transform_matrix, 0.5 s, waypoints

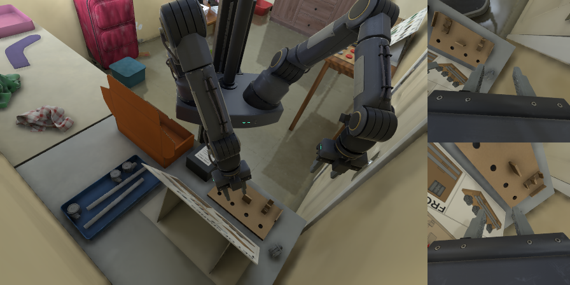R 498 -30 175, 15 31 -94, -25 93 27, 47. L 511 203 329, -10 6 -99, 33 94 2, 50. Base. Camera 857 -229 868, -63 16 -76, 9 99 13
right matrix: -0.957 -0.250 0.149 0.498 -0.195 0.930 0.312 -0.030 -0.217 0.269 -0.938 0.175; gripper: 0.047
left matrix: -0.938 0.333 -0.102 0.511 0.328 0.943 0.058 0.203 0.115 0.021 -0.993 0.329; gripper: 0.050
base: 0.000 0.000 0.000

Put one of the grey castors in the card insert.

right matrix: -0.937 0.340 0.080 0.430 0.340 0.834 0.434 -0.157 0.081 0.434 -0.897 0.227
left matrix: -0.747 0.653 -0.123 0.571 0.643 0.757 0.115 0.160 0.168 0.007 -0.986 0.212
